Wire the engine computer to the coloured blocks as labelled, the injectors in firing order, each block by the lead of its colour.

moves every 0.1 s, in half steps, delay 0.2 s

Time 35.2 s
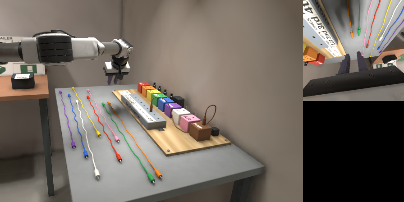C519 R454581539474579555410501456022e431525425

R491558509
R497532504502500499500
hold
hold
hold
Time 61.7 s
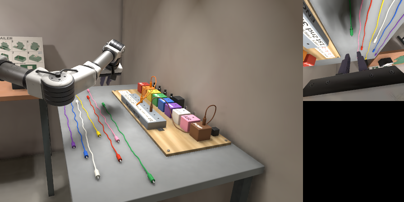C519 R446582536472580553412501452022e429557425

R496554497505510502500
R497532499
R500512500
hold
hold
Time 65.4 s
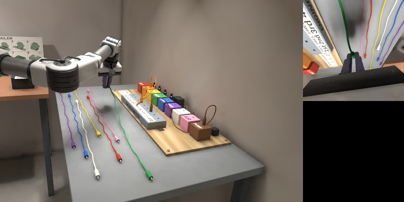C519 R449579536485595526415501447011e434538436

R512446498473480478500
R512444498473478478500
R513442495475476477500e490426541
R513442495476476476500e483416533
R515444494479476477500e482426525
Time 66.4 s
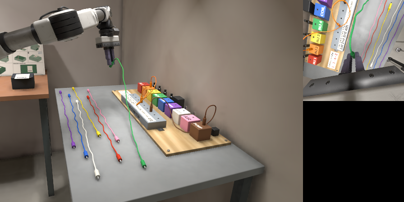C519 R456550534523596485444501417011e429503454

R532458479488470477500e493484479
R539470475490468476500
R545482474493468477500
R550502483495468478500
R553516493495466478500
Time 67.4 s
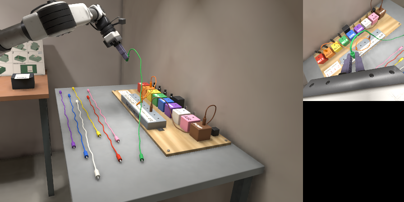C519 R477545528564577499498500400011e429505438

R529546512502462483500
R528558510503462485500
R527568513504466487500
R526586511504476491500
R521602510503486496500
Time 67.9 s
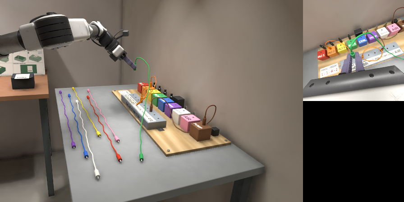C519 R485557531571566523531500405011e430515428

R517608507
R510602506e509554509
R504582503
R500556500
R500528500
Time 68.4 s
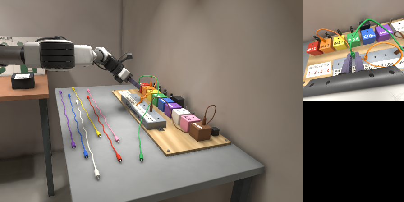C519 R490584533571564530539500408011e432530428

hold
hold
R499500498
hold
hold
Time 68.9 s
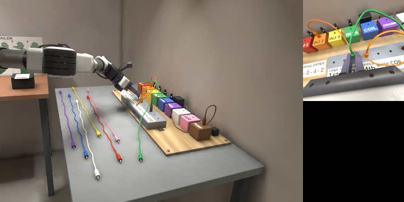C519 R490588533571564530539500408011e432533428

R500504500
R502508499
R502510499
R500510500
R500512500
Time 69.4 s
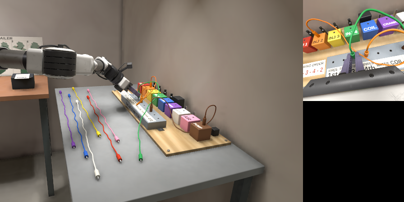C519 R490590533571564530539500408011e432534428

R500514500
R500520500
R499526498
R499530498
R499534498
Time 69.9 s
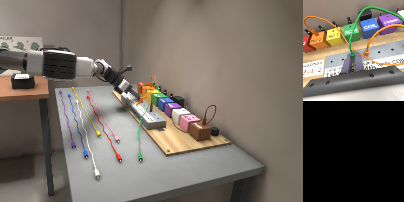C519 R490592533572562531539500408011e432536428

R499532498
hold
hold
R499522498
R499512498e502488504
R499502498
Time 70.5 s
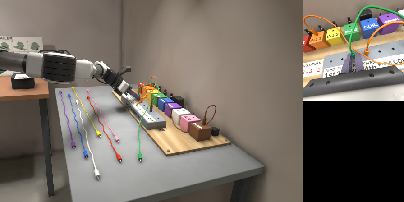C519 R490592533573561531539500408011e432537428

R499496498497500504510
hold
R499494498
hold
R497496499
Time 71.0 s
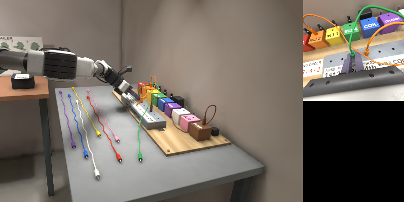C519 R490592533571563530539500408021e432535428

R486486494
R470468486
R453444479
R445428477
R445416477495498503500e484436470
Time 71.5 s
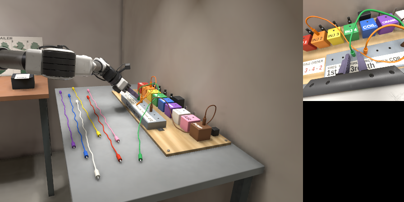C519 R486587531571563530539500408021e431531425

R449410475490494507500e480422474
R460412467483488511500e473416469
R473424453476484515500
R487444437473480517500
R502464425471480517500
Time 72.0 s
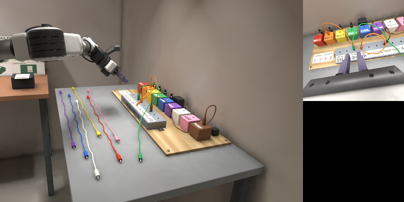C519 R473564522565571528546493411021e425513416

R511478418471480517500
R515486416471480517500
R517492415471480517500e482508464
R519494416471480517500e489520470
R521500415471480517500e490514476
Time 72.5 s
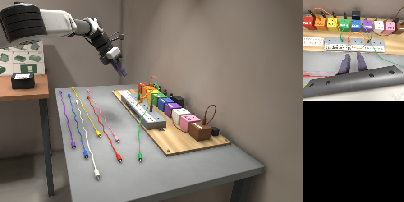C519 R475558501549586517563480425021e417506406

R521502415470480516500
R521502415470480516500
R522504416470480516500
R522506416471480517500
R525506417471480517500
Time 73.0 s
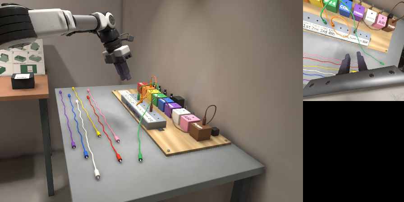C519 R479558482535594503577473442021e414507401

R525506417470480516500
R525510417472480515500
R524512416472480515500
R525514417471480517500
R524518420471480517500
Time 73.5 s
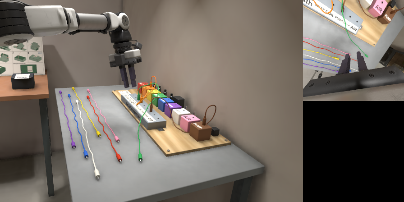C519 R485560460522596484589474463021e414505401

R522522421470480516500
R522526421470480516500
R523528423470480516500
R522536425470480516500
R521544428472480515500
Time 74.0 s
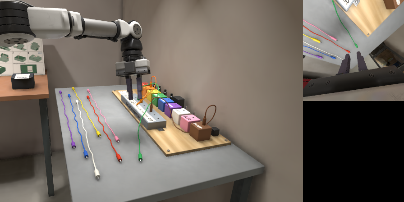C519 R492566437511591460598483489021e416506404

R520552434473480517500
R519562441473482517500
R515576451475484513500
R512584462480486510500
R506576477489492506500
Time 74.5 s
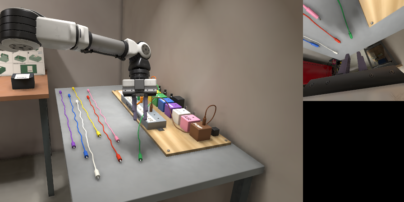C519 R496578422507581442600495506021e420512406

R503556489
R501530497
hold
hold
hold
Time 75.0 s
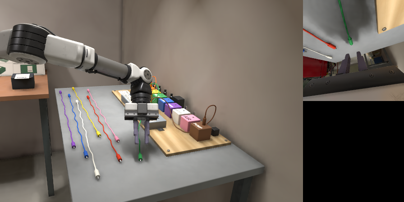C519 R497593417508577437599499511021e422518407

R500516500498502501500
R498534501
R498544501500504500500
R500542500
R500536500500502500500
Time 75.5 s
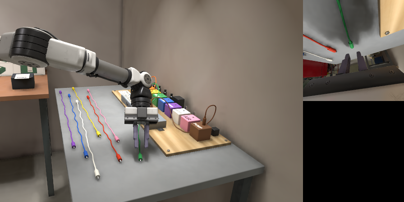C519 R497598417506577436600500510021e423522408

R500528500
R500520500
R500514500
R500508500
hold
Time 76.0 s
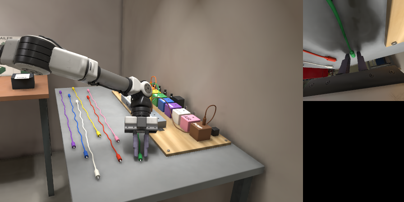C519 R497605417506576436600500509021e424526409

R500502500500500500479
hold
hold
hold
hold
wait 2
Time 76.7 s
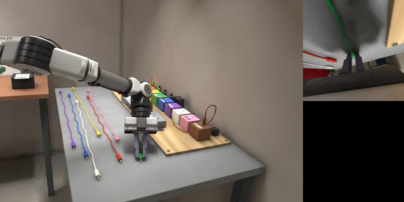C519 R497605417506576436600500509012e424526409

hold
R496482502
R489458506
R474428516502504499500e485460485
R462414526506508499500
R454408533510512502500
R449408536514518502500
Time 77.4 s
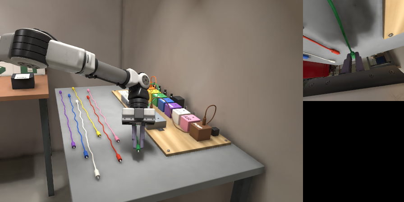C519 R493593421505578437600499506012e421518406

R444408540519524502500
R441410542521526501500
R442416548522526500500
R441420555521526498500
R442428566523526497500
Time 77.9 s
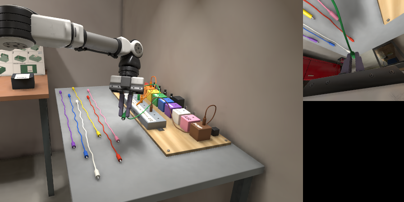C519 R479570431495587451599499488012e414506402

R445436576523526497500
R448446586522526495500
R449454592524526494500
R451464597525524492500
R455470600525524492500
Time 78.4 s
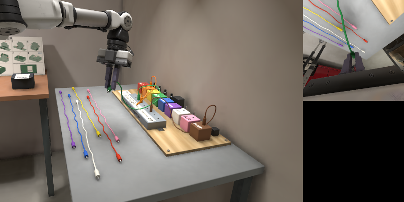C519 R465555451490595470594499466012e410499401

R457476604524524490500
R460482606524524490500e511502512
R463488607523522488500e524526512
R467492610523522488500e527528517
R474494610524522485500e531530525
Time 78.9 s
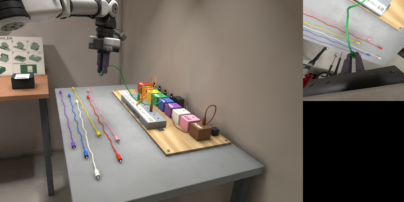C519 R454549478496600492585499447012e412499404

R481494611523522484500e534528534
R494494611522520482500e533518542
R509494613522520482500
R528494607521520480500e531510556
R549496599521520480500e536528556
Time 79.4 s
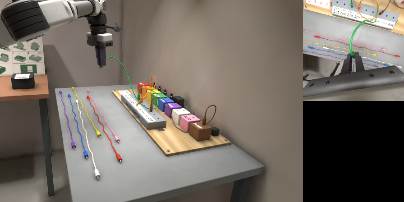C519 R451547509513598513572500431012e420503414

R571498585522520477500e530528550
R587498572521520476500
R600498554520520474500
R607498541518518475500
R611502532517518473500
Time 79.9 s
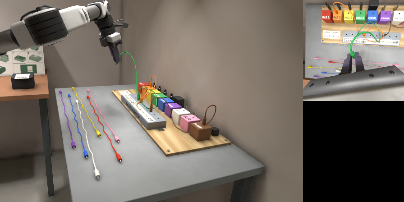C519 R469546527533591525560500420012e427508426

R613504531517518471500
R613504531518518470500
R613508531517518471500
R611514532515516472500
R605524533511514474500
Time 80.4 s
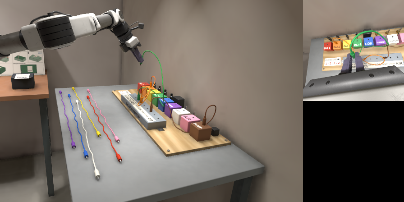C519 R497547536557576531547501412012e430512435

R592548529509512478500
R573572523505508484500
R550596514
R531606508500502496500
R517608502
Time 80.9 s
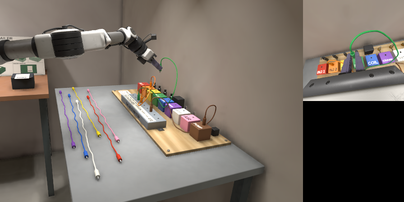C519 R517561544570564530539500408012e434523446

R509598500
R504574498
R502550499
R500524500
hold
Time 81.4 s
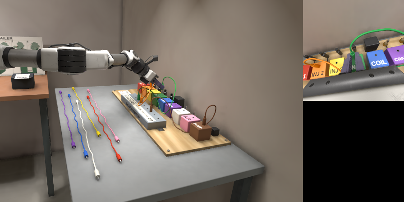C519 R520583544571564530539500408012e435535448

hold
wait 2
R501504497
R501508497
R502510499
R500512500
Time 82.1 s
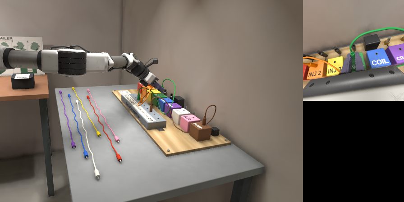C519 R520585544571564530539500408012e435536448

R500514500
R500516500
R500520500
R500526500
R500534500
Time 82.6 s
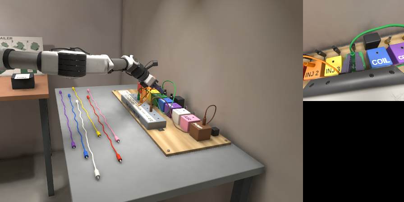C519 R520586544572563530539500408012e435538448

R501540497
R501540497
hold
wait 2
R499520498
R499510498
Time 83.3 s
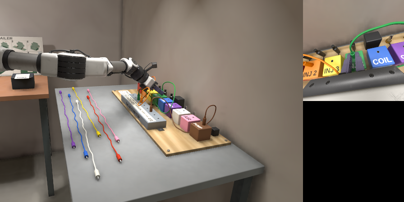C519 R520588544573561531539500408012e435540448

R499502498
R499496498497500504510
R499494498
hold
hold
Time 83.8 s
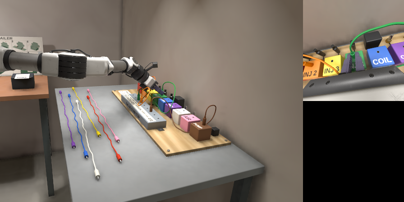C519 R520588544571563530539500408012e435539448

hold
hold
R499498498
R486484494e500482487
R468464485
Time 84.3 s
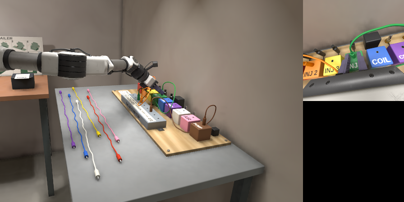C519 R520587544571564530539499408022e435538448

R450440478
R441422474
R442410476493494504500
R447406476486488507500
R456418471476482510500
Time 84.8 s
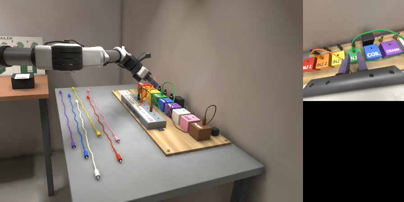C519 R508572539570564530540498409022e434528437

R462436461471480513500
R467454449469478514500
R469468440469476514500
R471480432469476514500
R473488431471476513500
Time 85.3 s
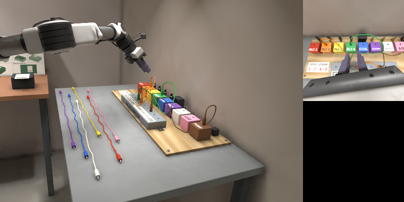C519 R498556528558578524557482420022e430513430

R475494430470476511500
R477498429468476512500
R478500428468478512500
R478504428469478514500
R477506426469478514500
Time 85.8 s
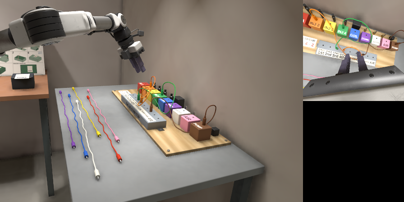C519 R491554509545588512574470440022e425507421

R478506428468476512500e492508475
R480508427468476512500e493514474
R482512426469478514500
R483512428469478514500
R481514429468476512500
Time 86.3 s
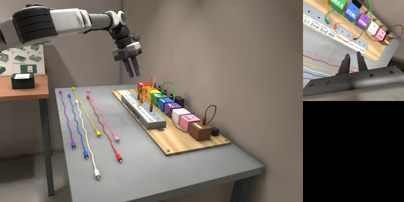C519 R486556491534594495588466466022e422506415

R481516429470476511500
R481518429470478511500
R481522429468478512500
R482526430468478512500
R481530433469478514500
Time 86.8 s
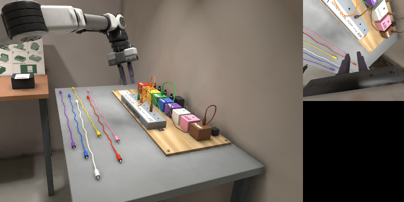C519 R481561472527593475595471494022e418503409

R482534435469478514500
R484540439468476512500
R486544442470476511500
R487550448470476511500
R488558455471478513500
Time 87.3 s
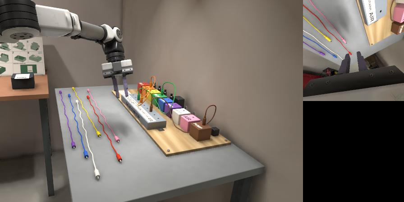C519 R476570456524586456596484521022e416502406

R490574463472480512500
R492584468476482510500
R494578480485488506500
R497560490
R499534498498498501500
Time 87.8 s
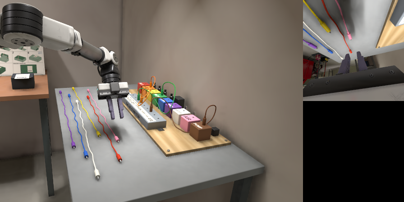C519 R474589446525577441592499539022e419508408

hold
R500500500500500500500
hold
R500502500
R503516501
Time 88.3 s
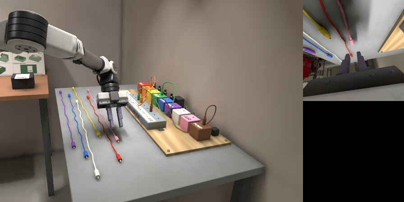C519 R474593446526577441592500539022e420510408

R505534502
R505542502
R503542501
R500534500
R500528500
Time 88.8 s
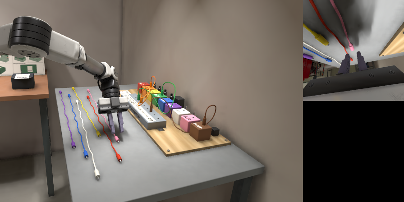C519 R475600446525577441592500539022e422515410

R500520500e504518498
R500516500
hold
hold
R500502500500500500478
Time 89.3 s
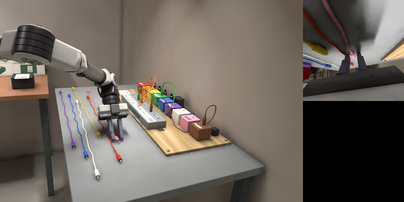C519 R475605446526576441592500539022e423519410

hold
hold
hold
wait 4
R503478501
R505454502503502501500
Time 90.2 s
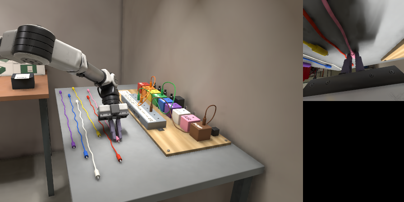C519 R475605446525576441592500539011e423519410

R507428505508512503500
R509420509513522504500
R509424509516528505500
R508436507519532506500
R508442507521532505500
